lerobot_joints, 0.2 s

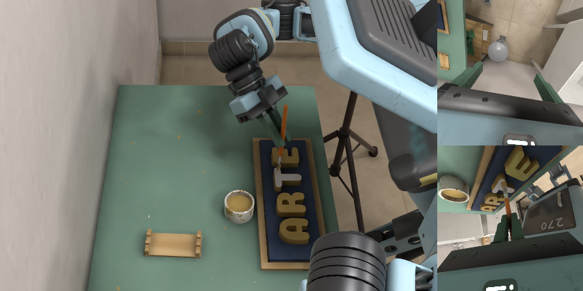R joints 102 42 -60 117 -57 88 121, 359 -89 128, -51 52 -69, -72 -70 0, 9. L joints 35 123 19 94 125 -105 14, 395 477 330, 0 0 -100, 0 100 0, 110. Torso joints 299. Base. Camera 525 749 1016, -3 -68 -73, -100 2 2
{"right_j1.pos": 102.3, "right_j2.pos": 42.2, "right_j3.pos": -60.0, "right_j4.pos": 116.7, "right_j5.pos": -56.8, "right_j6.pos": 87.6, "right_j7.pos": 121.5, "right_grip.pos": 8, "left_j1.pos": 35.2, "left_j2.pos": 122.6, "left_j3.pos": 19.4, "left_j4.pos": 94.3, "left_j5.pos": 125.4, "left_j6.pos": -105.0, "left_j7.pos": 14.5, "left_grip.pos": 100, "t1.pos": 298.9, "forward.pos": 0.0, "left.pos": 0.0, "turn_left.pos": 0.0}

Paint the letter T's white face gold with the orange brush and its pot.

{"right_j1.pos": 102.4, "right_j2.pos": 41.7, "right_j3.pos": -60.3, "right_j4.pos": 116.0, "right_j5.pos": -56.9, "right_j6.pos": 87.9, "right_j7.pos": 121.5, "right_grip.pos": 0, "left_j1.pos": 35.1, "left_j2.pos": 122.7, "left_j3.pos": 19.4, "left_j4.pos": 94.2, "left_j5.pos": 125.4, "left_j6.pos": -105.0, "left_j7.pos": 14.4, "left_grip.pos": 100, "t1.pos": 298.9, "forward.pos": -0.2, "left.pos": 0.2, "turn_left.pos": 0.0}
